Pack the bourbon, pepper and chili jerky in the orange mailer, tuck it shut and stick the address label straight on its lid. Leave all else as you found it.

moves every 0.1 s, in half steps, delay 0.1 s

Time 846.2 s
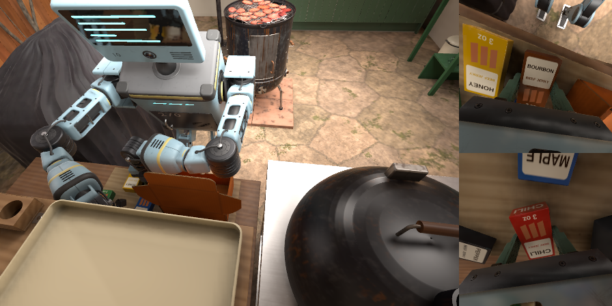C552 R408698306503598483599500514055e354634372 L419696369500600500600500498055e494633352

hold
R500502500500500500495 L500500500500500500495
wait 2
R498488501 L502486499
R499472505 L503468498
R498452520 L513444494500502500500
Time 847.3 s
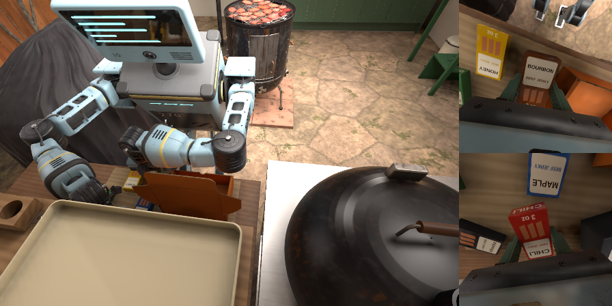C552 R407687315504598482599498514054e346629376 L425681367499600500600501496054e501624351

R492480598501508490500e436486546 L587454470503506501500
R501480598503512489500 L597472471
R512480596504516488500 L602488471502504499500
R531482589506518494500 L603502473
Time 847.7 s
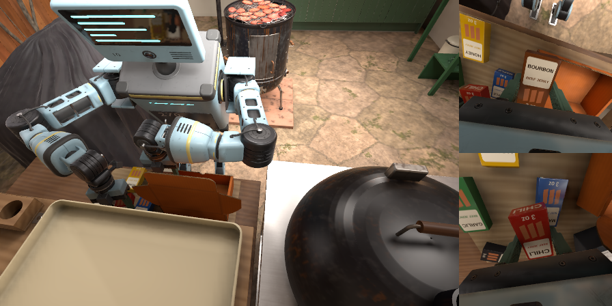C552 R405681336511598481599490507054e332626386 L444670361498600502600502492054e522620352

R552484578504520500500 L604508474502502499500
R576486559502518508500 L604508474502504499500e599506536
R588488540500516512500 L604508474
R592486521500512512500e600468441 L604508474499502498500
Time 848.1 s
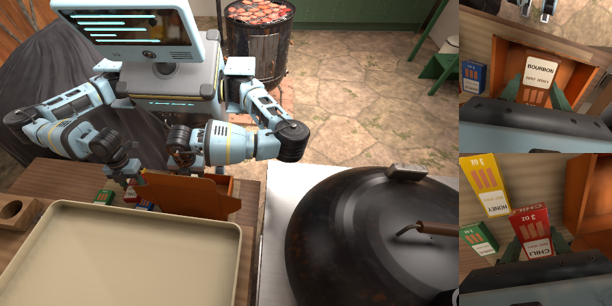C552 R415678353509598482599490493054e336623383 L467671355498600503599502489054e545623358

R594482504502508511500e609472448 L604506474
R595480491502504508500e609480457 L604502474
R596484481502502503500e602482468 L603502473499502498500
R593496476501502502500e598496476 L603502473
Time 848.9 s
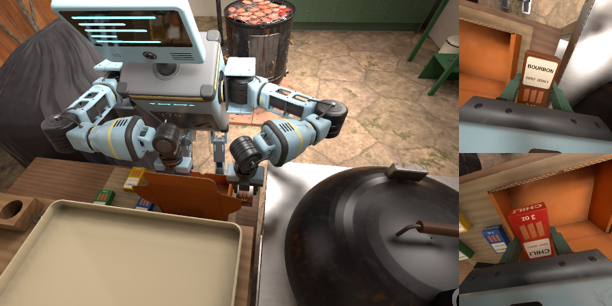C552 R454674350497599483599500485054e379617368 L513673344500600501599500486054e578628385

L544500487
L521500492
hold
hold
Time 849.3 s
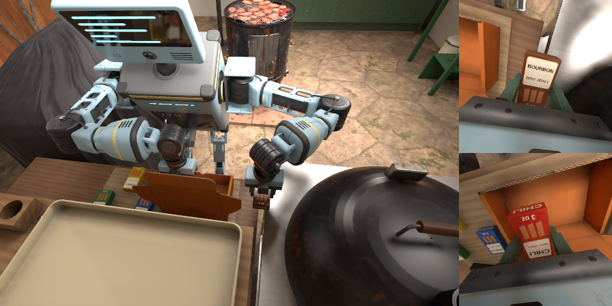C552 R457675349498599483599500485054e381617367 L524673341500600501599500486054e582629391

hold
R500500500
R500504500
R500516500
R500534500
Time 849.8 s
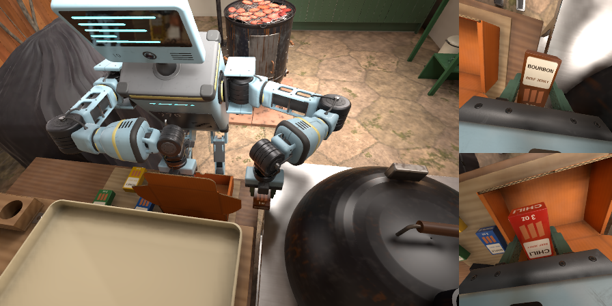C552 R457676349498599483599500485054e381618367 L524673341500600501599500486054e582629391

R500556500
R501572502
R501568502
R500554500
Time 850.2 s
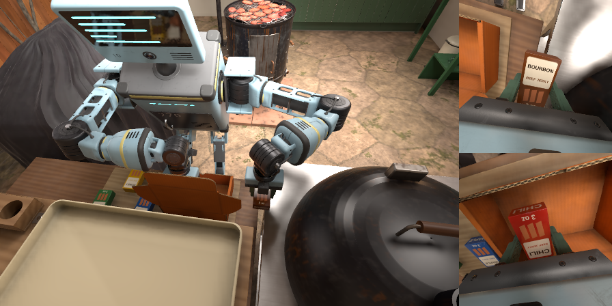C552 R457690350498599483599500485054e381626366 L524673341500600501599500486054e582629391

R500540500
R500528500500502500511
R500514500
hold
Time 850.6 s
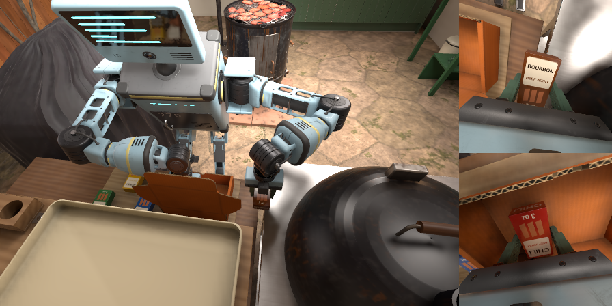C552 R457697350498598483599500484065e382630366 L524673341500600500599500486054e582629391

hold
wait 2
R498484501 L488498503500502500500
R498462501500500500506 L470498504
R494434501499504498500 L446496507e478486467
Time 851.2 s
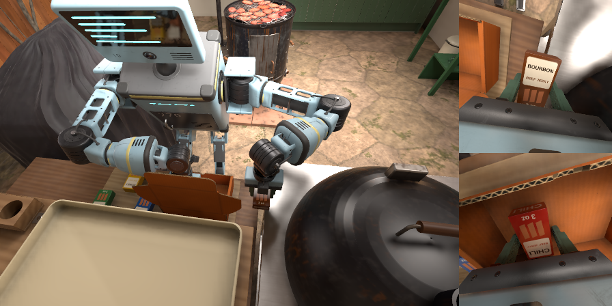C552 R457696350497599483599500484065e382629366 L523673342500600501599500485054e582629390

R484416505497512495500 L426494510
R469418510497526490500 L408494511
R456438515496538486500 L401494514
R442466516493548481500 L403490514
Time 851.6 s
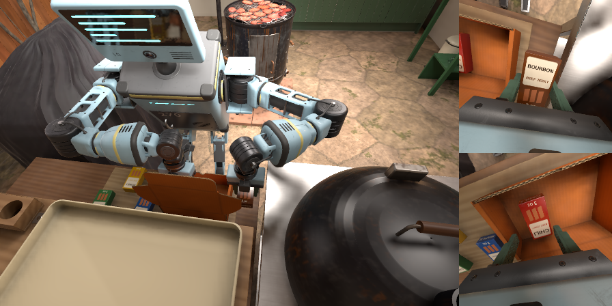C552 R452678351500598481595494470071e372619368 L505672344500600500599500485054e571626377

R430492517494554478500 L411490515
R418506512498556478500 L410500510e438488449
R409510504504556479500e395516538 L412510505498502501500
R402510496506552480500e398518548 L431512502
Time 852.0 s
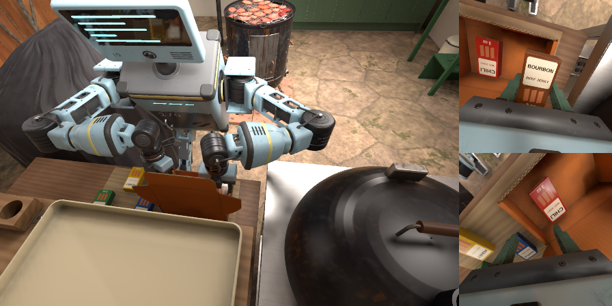C552 R436676354508597476573478436071e351621374 L485671346500600500599500485054e557624365

R398510490508550483500e401516556 L454508502
R400512481510548485500 L479504501
R402514470511546487500 L496502500
R410514456511548484500
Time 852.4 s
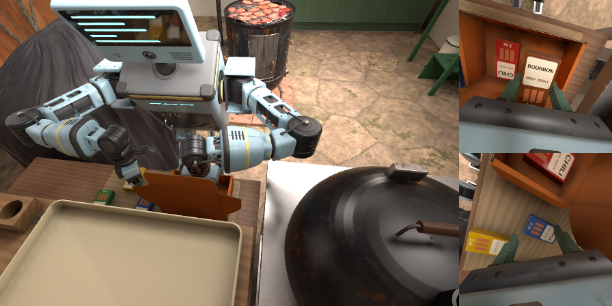C552 R416678352512597479545475414071e334624384 L476673346500600500599500484054e551624361

R416516443511548484500
R425518431511548484500
R433516424511548484500
R437516419511548484500
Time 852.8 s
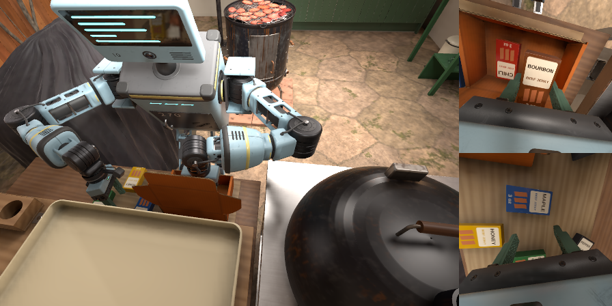C552 R397681339517597482507481402071e324630393 L476673346500600500599500484054e552624361

R438518418511548484500e504510495
R438518418508548483500e506508494
R439516420507548484500
R443516429507544484500
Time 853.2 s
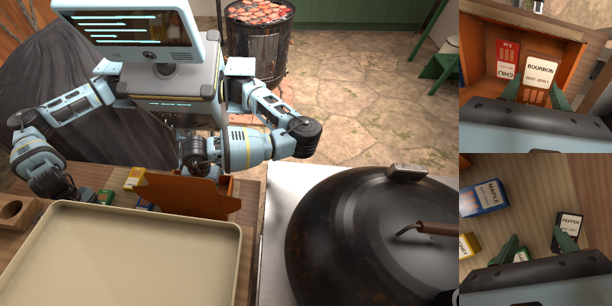C552 R381686319523596483464492407071e325633392 L476673346500600500599500484054e552624362

R449514440505538485500
R462508457502528492500
R478506471501518495500
R489502486
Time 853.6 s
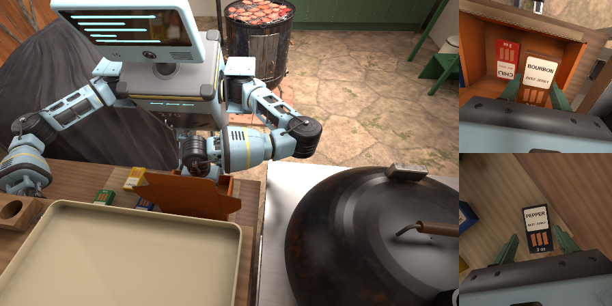C552 R372689308527594480443499418071e327636390 L476673346500600500599500484054e552624361

hold
hold
R504506507500502500500 L500516500
R506516510 L500536500
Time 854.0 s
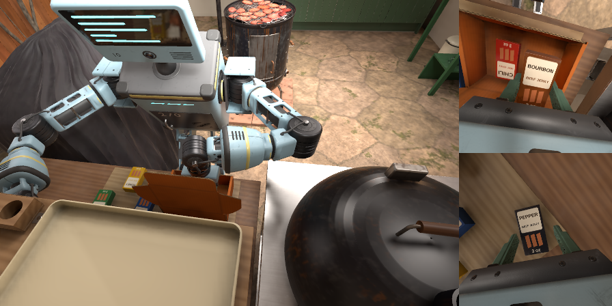C552 R370689306527594480440500420071e327636390 L476673346500600500599500484054e552624362

R509530504 L502558499
R511538495 L503572501
R510534494 L503568501
R507524496500500500480 L500554500
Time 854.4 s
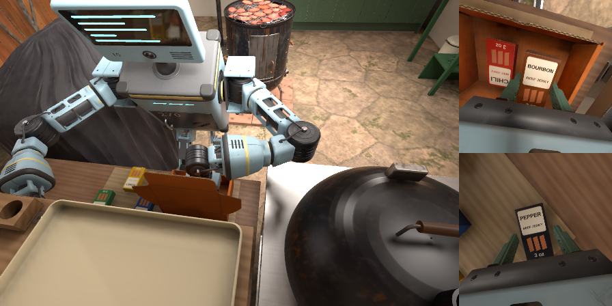C552 R372695307527594479439500421071e328639390 L476685346500600500599500484054e552631361

R503512498 L500538500
R502504499 L500526500500500500511
L500514500
hold
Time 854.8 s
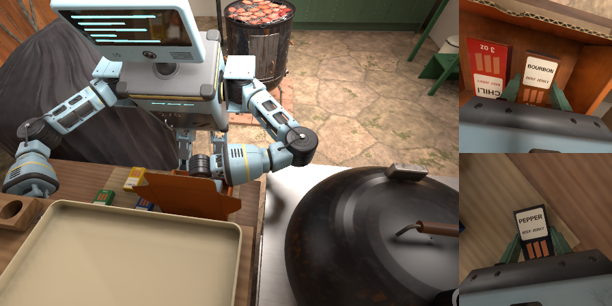C552 R373698306527594479439500421055e329640389 L477695346500600500599500484057e552636361

R500500500500500500495
L500500500
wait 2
R499486503 L500482500
R501468509 L502460499e503474501
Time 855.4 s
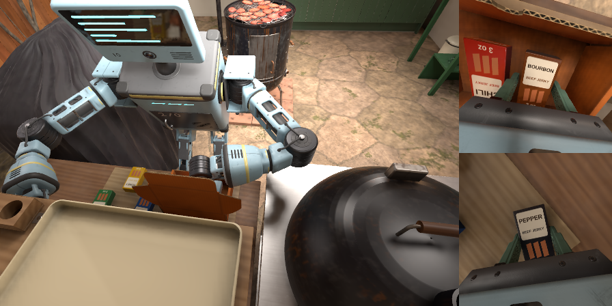C552 R373698306527594480439500421054e329640389 L477695346500600500599500484065e552636361

R511450522498498501500 L506432499e507460503
R525444541501494502500 L514414496e514454508
R547456558502492503500 L529422494501500502500
R569474571502490503500 L541444491499500503500
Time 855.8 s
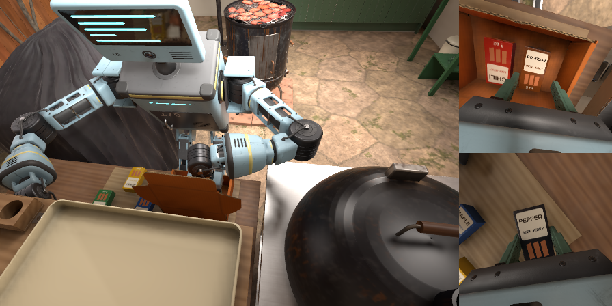C552 R377687313527594480441500419054e326636392 L479679345499600500599500484065e553628362

R576484575504486502500e492486507 L562472486
R578484579504484502500e498484501 L581492483499500503500
R577482580504482502500e504486495 L595488482499502503500
R578478579503480501500e510488489 L600474484499504498500
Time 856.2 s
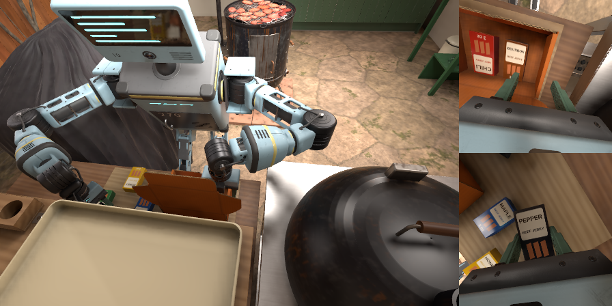C552 R394683330527595485450500413054e324632393 L494673343497600499599503484065e564626370

R577478577503478501500e514490484 L601472485501502495500
R576478575502480499500e519488481 L597474486
R580480573500482500500e523488477 L575482489501498497500
R585478567497482499500e535484469 L547488493501496497500
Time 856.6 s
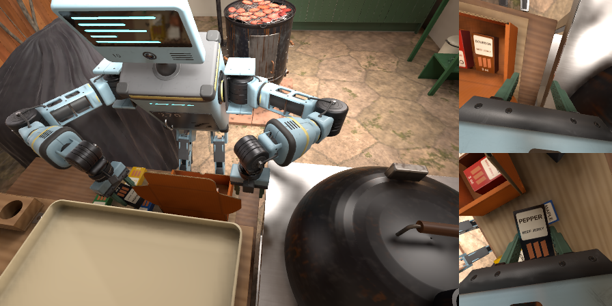C552 R413678349528595490465500406054e328629389 L517667340499600500599501483065e578626385

R592480552498480497500e548490459 L521496496
R600478530500480496500e563488450 L506498499
R606484513500484496500e579490445
R610482496500486496500
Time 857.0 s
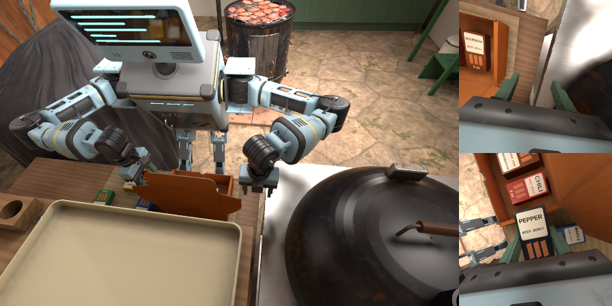C552 R435673357532595493479500402054e342626378 L520666339500600500599500484065e579625387

R606494485500488496500
R598504480
R573508481499498498500
R546508486
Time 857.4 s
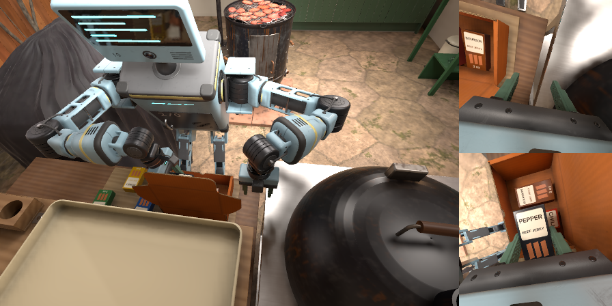C552 R455673354533594495484500401054e358626371 L520666339500600500599500484065e579625387

R521504492
hold
hold
hold
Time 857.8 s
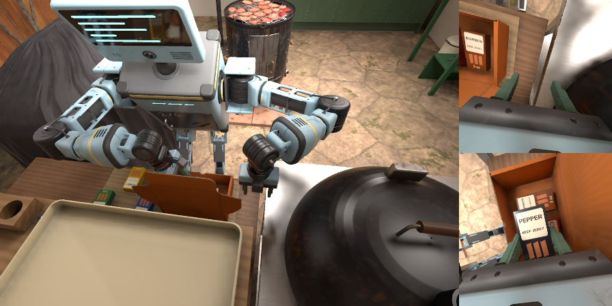C552 R459674353534594494485500401054e364627369 L520666339500600500599500484065e579625387

R504510502
R508522505500498500500
R507540503
R503552501
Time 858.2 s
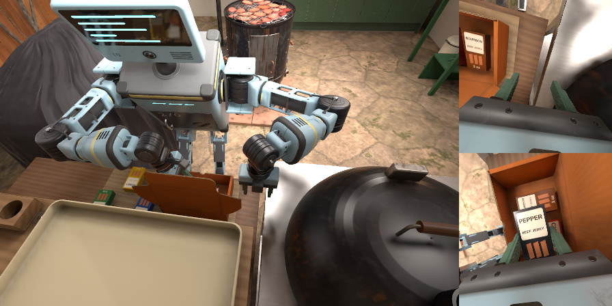C552 R460678354534594495485500401054e365628369 L520666339500600500599500484065e579625387

R500548500
R500536500
R500524500e500506500
R500518500500500500511
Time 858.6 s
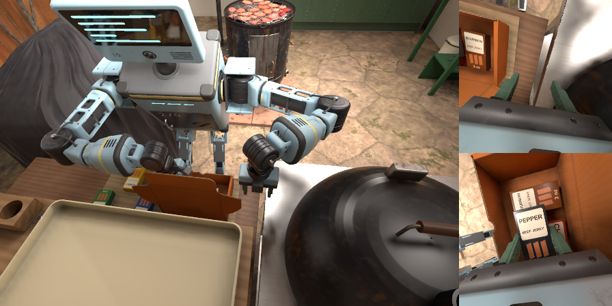C552 R460687354534594495486500401054e365634369 L520666339500600500599500484065e579625387

R500510500
R500504500
hold
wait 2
R500486500
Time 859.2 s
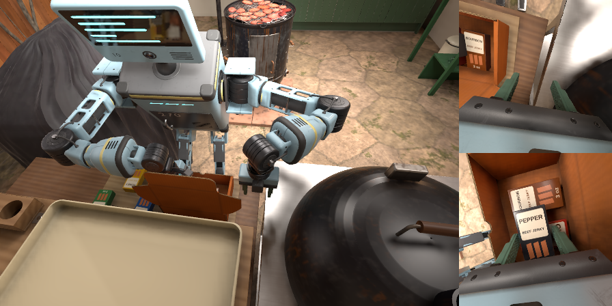C552 R460689354534594495486500401065e365635369 L520666339500600500599500484065e579625387

R500468500
R500446500
R498432501
R500440500
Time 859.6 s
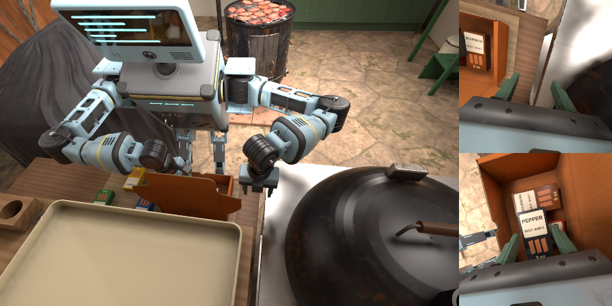C552 R460683354534594495486500401065e365631369 L520666339500600500599500484065e579626387

R501460502
R501480502
hold
hold
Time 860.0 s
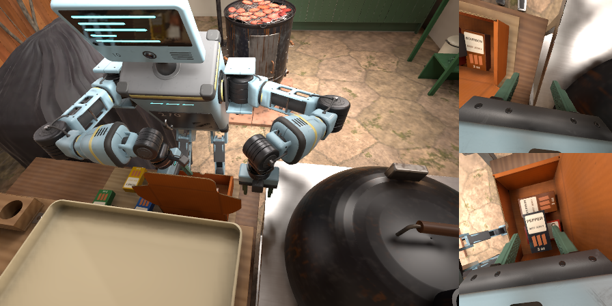C552 R460673354534594495485500401065e365626369 L520666339500600500599500484065e579625387

hold
B496504500
B489510499
B482516498
B476522497
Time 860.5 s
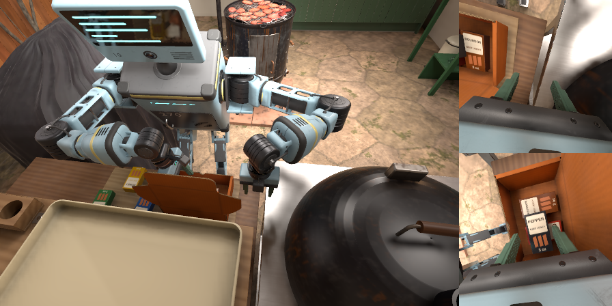C552 R462673355534594495485500401065e367626371 L521667340500600500599500484065e581625388

L501500502 B470528496
B467531496
B465533496
B464533496
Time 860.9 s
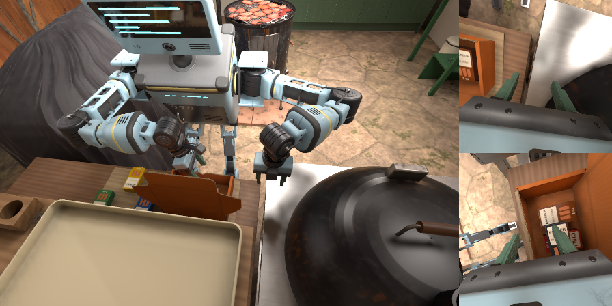C552 R474673366534594495484500401065e379626383 L533666351500600500599500483065e593626397

B465532496
B468530496
B472526496
B477521497
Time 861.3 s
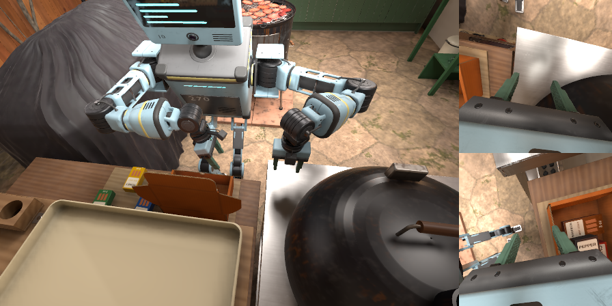C552 R489673380534594494483500401065e394626397 L549666364500600500598500482065e609626409

B483515498
B491509499
hold
hold
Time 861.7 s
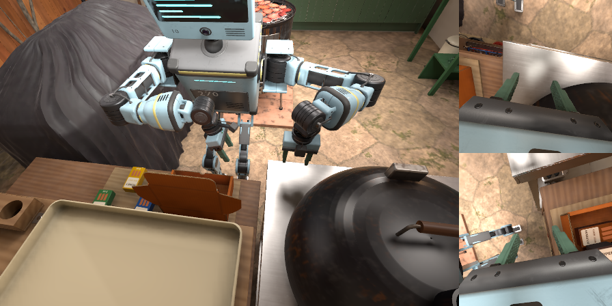C552 R497673387533594494482499402065e402626404 L556666370500600500598500481065e617626415

hold
hold
hold
hold
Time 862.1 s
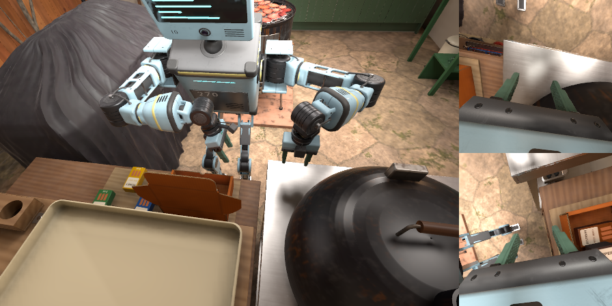C552 R496673386534594494482500402065e402626404 L556666369500600500598500481065e616626415

hold
R490498495495494503540 L484498489495502503540
R478496487490484506540 L466494479489506505540
R462492476482472513538 L439488462479512508539
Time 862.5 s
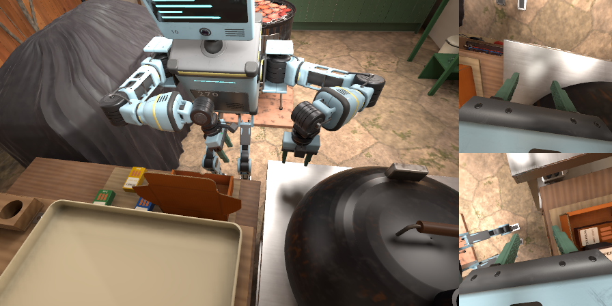C552 R495673385532594492486497401080e401625404 L554666368499600497598501480078e615625413

R448490468475460517500 L416484446472516512500
R440486464472454519500 L404482439469516514500
R437486461473452521500 L402482438467518515500e459496459
R437486461472452524500 L402480438466518514500e454492460
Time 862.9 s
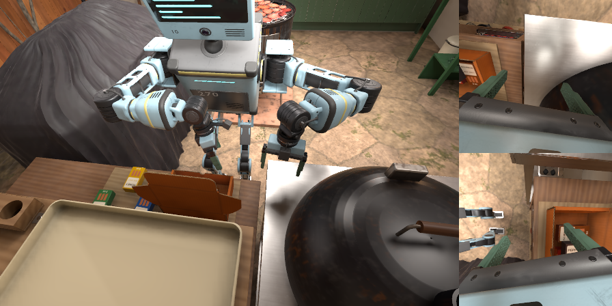C552 R486670379525596485513481403110e397622406 L538663358491598480595503470110e609625406

R438486460472454524500 L402480438466516514500e453496461
R437484459472452524500 L400478439464516515500e455502464
R437484459472452524500 L400480439466516514500e453506465
R438482460473452526500 L404478442467516515500e452508468
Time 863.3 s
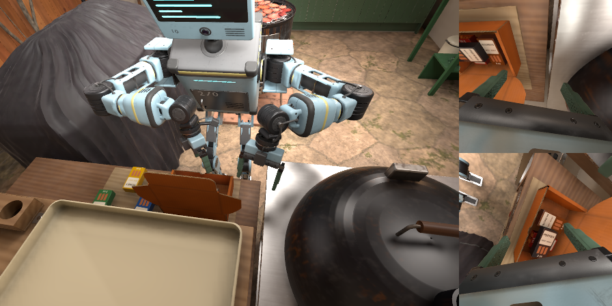C552 R472667370516595472551468420110e389618410 L516658344477588458590503457110e598624397

R438484460475452525500 L411480446469516514500e452510471
R440484459475454525500 L433484459476512510500e464506480
R440482459473454526500 L456488473484508508500e476508487
R440480459473452526500 L480494486e490504495
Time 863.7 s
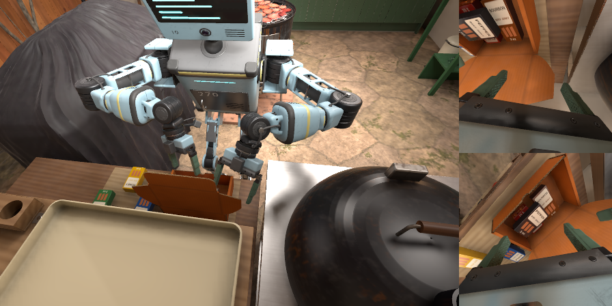C552 R458663361512590458581467451110e381616415 L498654333465575444585500447110e588625391

R440480459473454526500
R443480460472454527500
R444482462472454527500e459498537
R445482463473456526500 L500500500
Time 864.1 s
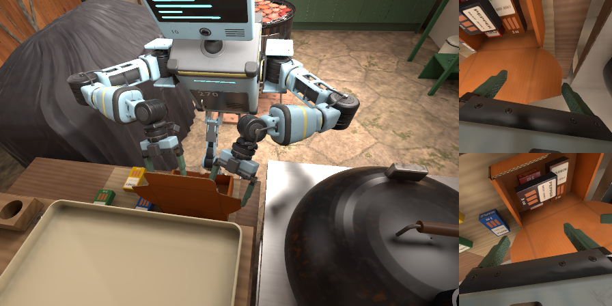C552 R445659351512582444597479490110e371616422 L495653331462572442584500446110e587626390

R449482466475460525500
R461488475481468519500
R476492484487480510500
R490496492493492504500
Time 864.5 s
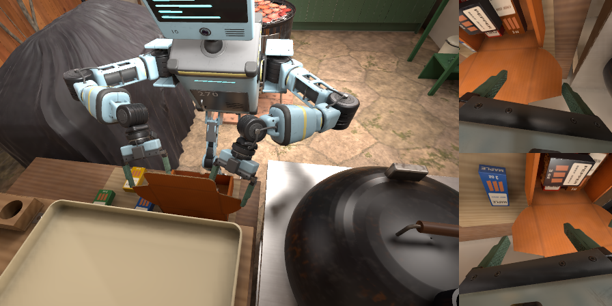C552 R434656344517574435597497522110e364617429 L495653331462572442584500446110e587626390

R498498497497498502500
R500500500
hold
hold
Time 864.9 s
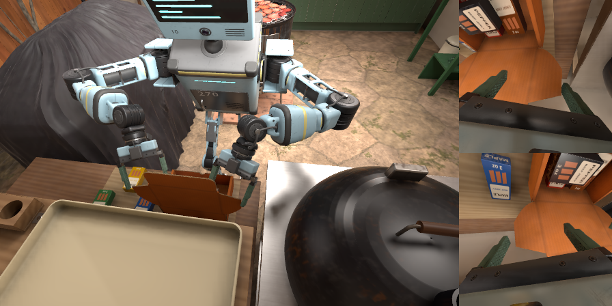C552 R433655343518572433596500526110e363617430 L495653331462572442584500446110e587626390

R500500493 L509496499
R500504484500498500500 L514494496
R506516475 L503508486
R510528470 L485526476
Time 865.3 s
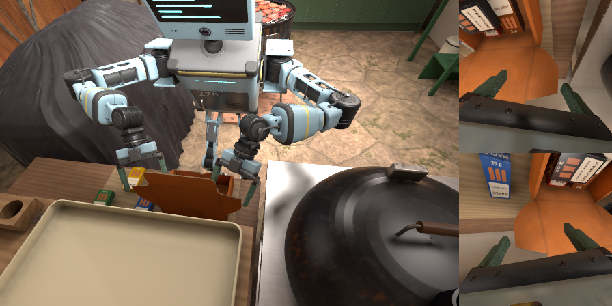C552 R433656341519572433596500527110e364618429 L497653330462572442584500446110e588626391

R513528471 L479530477
R513522478 L479522485
R518512491500500500500 L482512497
R518504503 L484504508
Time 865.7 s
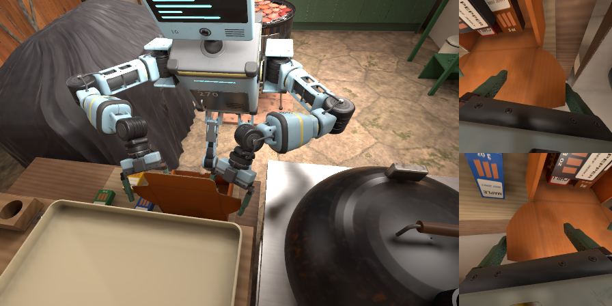C552 R436661335519572433596500527110e367620425 L492658326463572442584500446110e584628388

R517502516 L489502521
R514500527 L494500529
R519500531500500500500 L491500536
R520500530500502500500 L489500535498498501500
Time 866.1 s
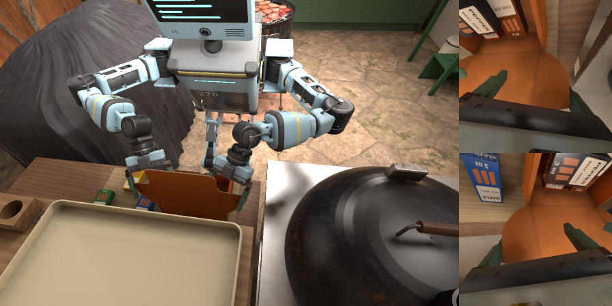C552 R438662339518572433597501526110e368620425 L492659330463572441585500447110e583629388

R520498525501508497500e505488497 L490500530498492501500
R511498519501514497478 L495498522500486500478
R506498513500520500500 L497498514500480500500e484490493
R505498509500524500460 L496498509500476500460e479486492
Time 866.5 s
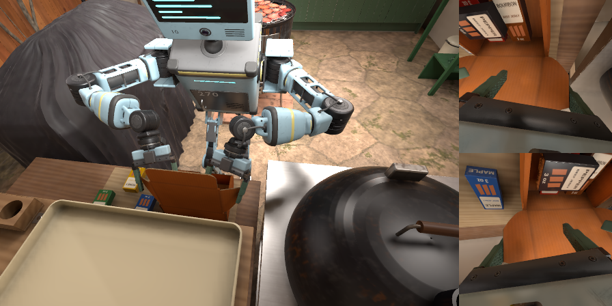C552 R440662344512572432598500517099e368619424 L491659335469572438589499455110e583629388

R505498504500528500500 L497498507500472500460
R504498502500532500467 L498498504500470500460
R501502502500532500500 L498500501500468500460
R499502498500532500470 L499500498500468500460
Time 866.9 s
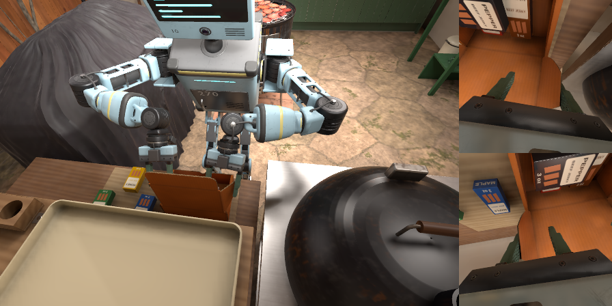C552 R441661345497572431600500495046e373617420 L491659337483572433597500475074e577627386

R497500499500528500500 L501500497500472500460
R496500500500524500470 L503500498500476500460
R496500500500516500500 L506500499500484500462
R496500500500508500500 L504502500500492500500
